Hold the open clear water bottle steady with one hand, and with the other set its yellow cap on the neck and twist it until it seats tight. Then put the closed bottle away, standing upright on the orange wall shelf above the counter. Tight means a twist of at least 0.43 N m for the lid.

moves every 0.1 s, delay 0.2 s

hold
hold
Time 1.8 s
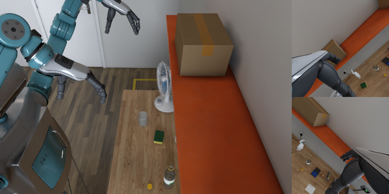C543 R455603364500600500600500497096t515488623i521606624m504606625e403597312 L476604459500600500400500503096t515512623i523394624m506394625e410610481

Li501500500
Li502500500m501500500
Li502500500m502500500
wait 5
R500501500 L500501500
R500503500e503505500 L500503500e498502500
R500507500e505509500 L500507500e497505499
R500510500e506513500 L500510500e497508498
R500513500e506516500 L500513500e497511499
R501517500e505519500 L500516500e498515499
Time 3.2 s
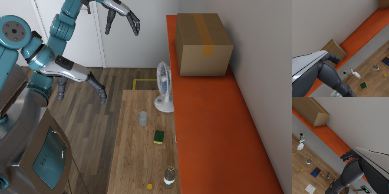C543 R455605364500600500600500497096t515488623i521606624m504606625e404599312 L476605459500600500400500503096t515512623i523394624m506394625e409611481

R500520500e505522500 L500520500e498518499
R500522500e505524499 L500523500e498520500
R500525500e505525497 L500525500e497522503
R500527500e505524496 L500526500e497522504
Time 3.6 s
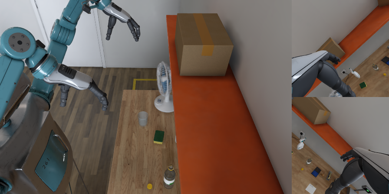C543 R455612364500600500600500497096t515488623i521606624m504606625e406607311 L476612459500600500400500503096t515512623i523394624m506394625e408617480

R500525500e505524497 L500524500e498522503
R501521499e504523499 L500522500e499520500
R500521500e504523500 L501522500e499520500
R500521500e503522501 L500520500e500520499
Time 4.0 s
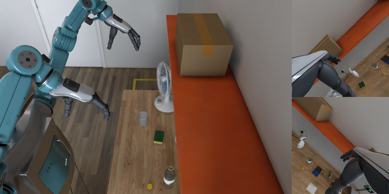C543 R456623364500600500600500497096t515488623i521606624m504606625e408618310 L476623459500600500400500503096t515512623i523394624m506394625e407626482

R500521500e502522501 L500520500e500520499
R500521500e503522500 L500521500e499520500
R500522500e504522499 L500523500e499521501
R501521500e503522500 L500521500e500521500
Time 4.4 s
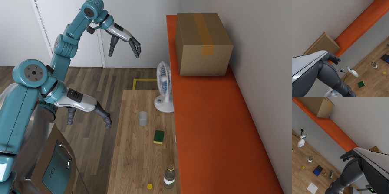C543 R456632364500600500600500497096t515488623i521606624m504606625e410627310 L476632459500600500400500503096t515512623i523394624m506394625e407635482

R501522500e503522500 L501522500e500521500
R500521500e503522500 L500521500e500521500
R500522500e504523499 L500522500e500521501
R500521500e504522500 L500521500e500521500
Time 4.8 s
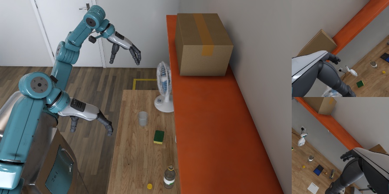C543 R456641364500600500600500497096t515488623i521606624m504606625e411637310 L476641459500600500400500503096t515512623i523394624m506394625e407644482

R500521500e503522500 L500521501e501521500
R501520500e503522501 L501521500e501521499
R501522500e504523500 L501522500e501521500
R500522500e504523500 L500522500e501521500
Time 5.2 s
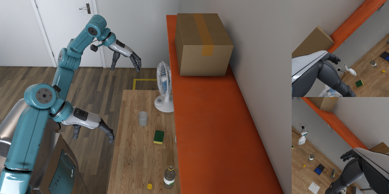C543 R456650364500600500600500497096t515488623i521606624m504606625e412646310 L476650459500600500400500503096t515512623i523394624m506394625e407653482

R500523500e504523499 L500523500e500522501
R500523500e505523499 L500524500e501522502
R500522500e505522499 L500522500e501521501
R500521500e504522500 L500520500e501520500
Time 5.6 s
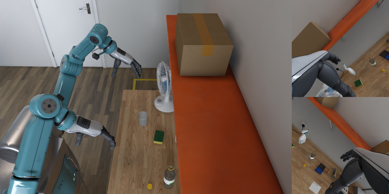C543 R456660364500600500600500497096t515488623i521606624m504606625e414656310 L477660459500600500400500503096t515512623i523394624m506394625e407662482

R500521500e504522500 L501521500e502521500
R500523500e505523500 L500523500e502522501
R501523500e505523500 L500523500e501522501
R501522500500500501500e505523500 L500522500e501522500
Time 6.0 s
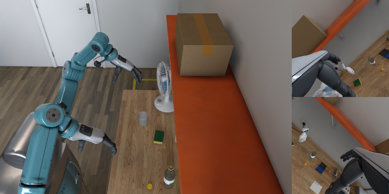C543 R456669364500600500600500497096t515488623i521606624m504606625e416666309 L477669459500600500400500503096t515512623i523394624m506394625e407671483

R500521500e504522500 L500521500e502521500
R500523500e504522499 L500522500e502522502
R500522500e504521499 L500522500e502522501
R500521500e503521499 L500522500e502521501
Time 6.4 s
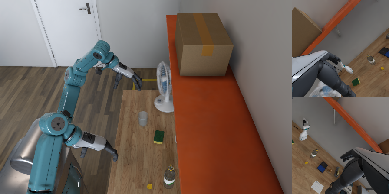C543 R456678364499600500600501497096t515488623i521606624m504606625e418675309 L477678459500600500400500503096t515512623i523394624m506394625e407681484

R500521500e502520499 L500522500500500501500e502521501
R500522500e502520498 L500522500e501521502
R500521500e502519498 L500520500e501520501
R500520500e502519498 L500520500e501521502
